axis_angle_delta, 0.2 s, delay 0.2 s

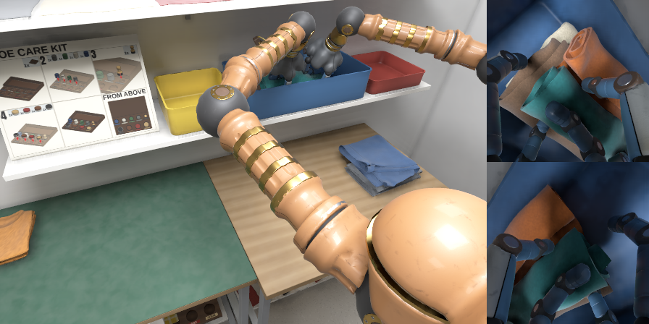R 946 -109 417, 54 7 -84, -84 -2 -54, 57, tips 0 -42 179, 90 0 179, 0 34 179, 23 0 137. L 941 34 424, 57 -4 -82, 82 2 57, 72, tips 0 42 179, 90 0 179, 0 -50 179, 23 0 137. Base. Camera -23 512 920, 72 -27 -64, -34 -94 1

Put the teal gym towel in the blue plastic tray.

right position: 0.0 0.0 0.0; gripper: 5.8; thumb: 0.0 0.1 0.0; index: 0.0 0.0 0.0; middle: 0.0 0.0 0.0; ring: 0.0 0.0 0.1
left position: -0.1 0.0 0.0; gripper: 8.3; thumb: 0.0 0.0 0.0; index: 0.0 0.0 0.0; middle: 0.1 -1.0 -0.1; ring: 0.0 0.0 0.0
